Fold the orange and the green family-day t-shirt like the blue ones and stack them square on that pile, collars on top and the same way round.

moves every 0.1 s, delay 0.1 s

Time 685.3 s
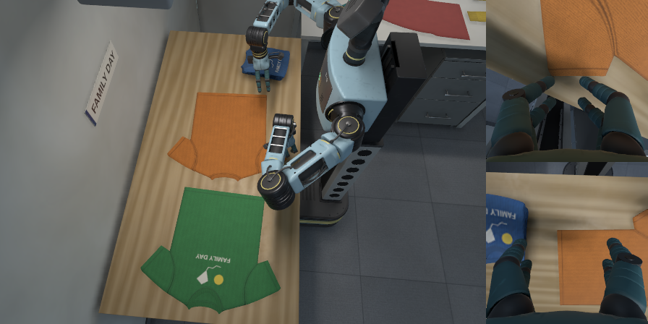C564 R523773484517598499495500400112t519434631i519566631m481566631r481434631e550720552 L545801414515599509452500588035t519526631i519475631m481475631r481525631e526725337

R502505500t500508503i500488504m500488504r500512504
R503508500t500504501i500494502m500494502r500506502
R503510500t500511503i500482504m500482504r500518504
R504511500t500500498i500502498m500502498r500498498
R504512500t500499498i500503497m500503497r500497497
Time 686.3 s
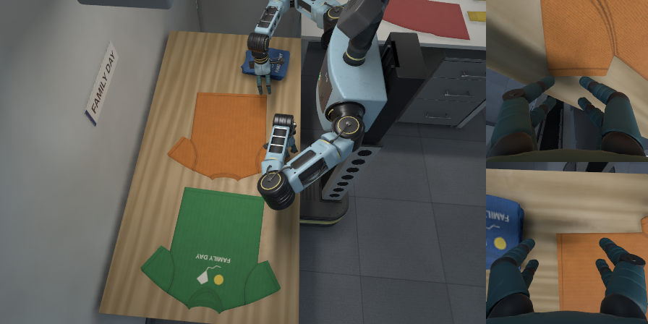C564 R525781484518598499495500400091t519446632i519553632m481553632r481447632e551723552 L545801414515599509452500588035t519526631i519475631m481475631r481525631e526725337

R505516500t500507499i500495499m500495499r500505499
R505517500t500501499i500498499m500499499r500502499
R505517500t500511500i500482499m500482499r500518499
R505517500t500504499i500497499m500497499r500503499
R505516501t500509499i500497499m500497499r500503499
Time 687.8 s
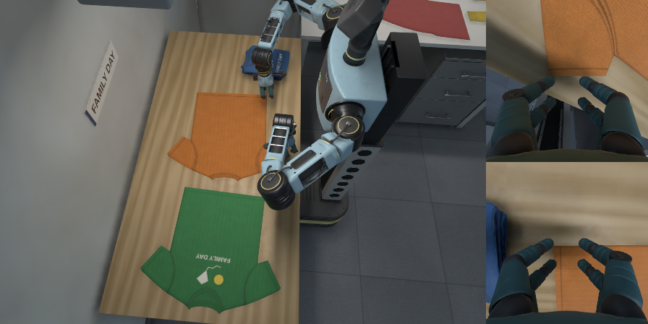C564 R529800485518598499495500400033t519474631i519523630m481523630r481477630e553729552 L545801414515599509452500588035t519526631i519475631m481475631r481525631e526726337

R502506500t500500501i500503501m500503501r500497501
Rt500499501
Rt500497501
hold
hold
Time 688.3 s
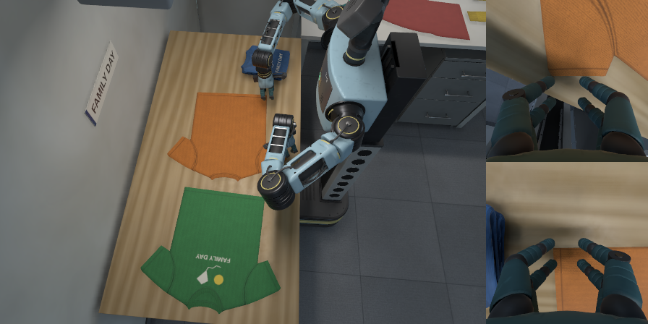C564 R530802485518598500494501400034t519475631i519525631m481525631r481475631e552730552 L545801414515599509452500588035t519526631i519475631m481475631r481525631e526726337

hold
R502502500 L502502500
R502505499 L503505500
R503508499 L504508500
R503510498 L504510500
R503512499 L504512500
R503512499 L503513500
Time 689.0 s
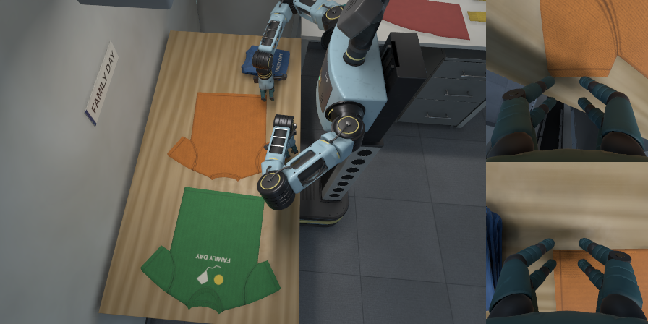C564 R530804485518598500494501400034t519474631i519525631m481525631r481475631e552731552 L546804414515599509452500588035t519526631i519475631m481475631r481525631e526727337

R502513499 L503513500
R502512499 L501513500
R501511499 L501511500
R501509500 L501509500
R501506500 L501506500
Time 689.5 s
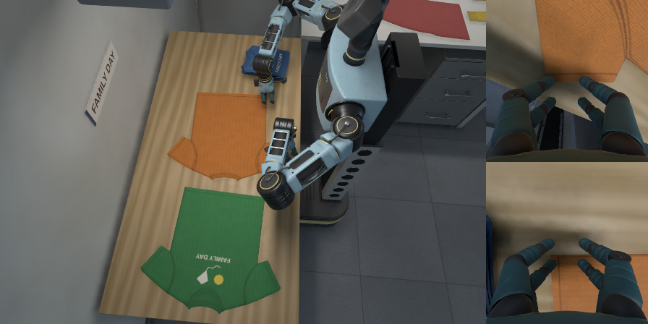C564 R531809484518598500494501400034t519474631i519525631m481525631r481475631e552733551 L546809414515599509452500588035t519526631i519475631m481475631r481525631e526730338

hold
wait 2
R501502500 L501501500
Rt500501500i500499500m500499500r500501500 L501502500t500499500i500501500m500501500r500499500
R501503499t500505499i500493499m500493499r500507499 L501503500t500494498i500508498m500508498r500491498
Rt500504500i500497500m500497500r500503500 Lt500488497i500517495m500517495r500483495
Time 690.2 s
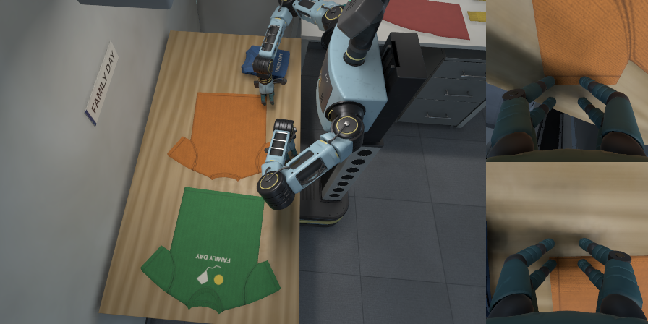C564 R531810484517598499494500400033t519475631i519525631m481525631r481475631e552734551 L546810414515599509452499588034t519525631i519475631m481475631r481525631e526730338

R501502498t500508498i500488497m500487497r500513497 Lt500480493i500528489m500528489r500472488
R500502498500500500500t500502500i500498500m500497500r500503500 Lt500477490i500534483m500533483r500467482
R500502498t500506498i500490497m500490497r500510497 Lt500483493i500523488m500523488r500477488
R501501498t500501501i500501501m500500501r500499501 Lt500491498i500511496m500511496r500489496
R501501498t500505499i500491498m500492498r500509498 Lt500494499i500507498m500507498r500494499
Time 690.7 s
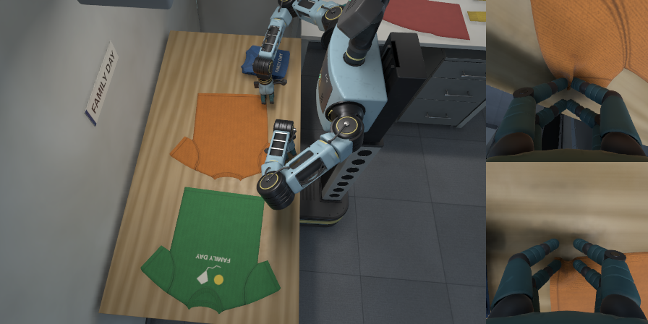C564 R531811483517599499494500400016t519483630i519515629m481516629r481484629e552734550 L546811414515599509452499588000t519510627i519494625m481495625r481505625e526731339

R501501498t500501501i500501502m500500502r500499502 Lt500493499i500509498m500508498r500492498
R501501497t500505498i500492497m500493498r500507498 Li500508498m500507498r500493498
Rt500501501i500502502m500500502r500499502 Li500510496m500509496r500491496
R501501497t500505499i500492497m500493498r500507498 Lt500491497i500511495m500511495r500489495
Rt500500502i500501502m500500502r500500502 Lt500490496i500514494m500513494r500487494
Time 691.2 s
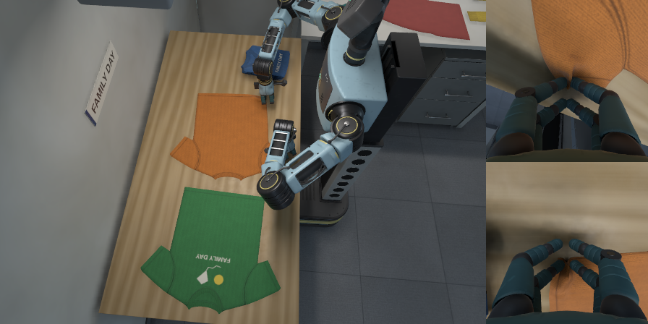C564 R531811483517599499494500400008t519486630i519511629m481512629r481488629e551734550 L546811414515599509452499588000t519510629i519493628m481494627r481506627e526731339

R500501497t500502499i500496499m500497499r500504499 Lt500485493i500520489m500519489r500481489
Rt500509496i500487494m500487494r500514494 Lt500482491i500524485m500523486r500477486
R500501497t500501500i500500501m500501501r500500501 Lt500479489i500527482m500526483r500474483
Rt500506499i500492497m500491497r500509497 Lt500479488i500528481m500527481r500474482
R501500497t500499503i500503504m500506503r500495503 Lr500474482
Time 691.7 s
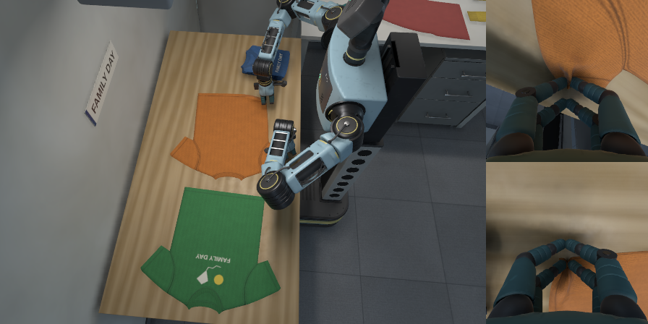C564 R530811482517599500494501400000t519491629i519505628m481509629r481491629e551735549 L546811414515599509452499588000t519510629i519494628m481495628r481504627e526731339

R501501497t500501502i500501503r500495502
Rt500502501i500500502m500506502
Rt500505500i500497500
Rt500505500i500495500
Rt500505500i500495500
